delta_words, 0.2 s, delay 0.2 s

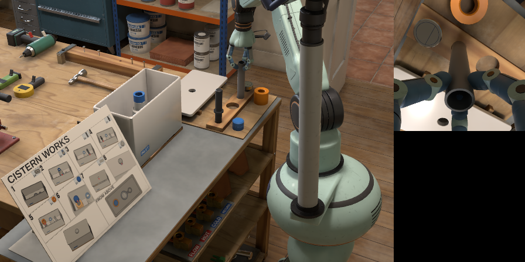R 162 1002 1974, 1 100 0, -41 0 -91, 20, tips 0 -17 145, 15 9 145, -16 10 145. Base. Camera 1162, 0 55 84, 100 1 0

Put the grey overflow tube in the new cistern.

R left 27 up 66 near 19 ccw 1 open 15t500534475i460476460m542476459 B500500500
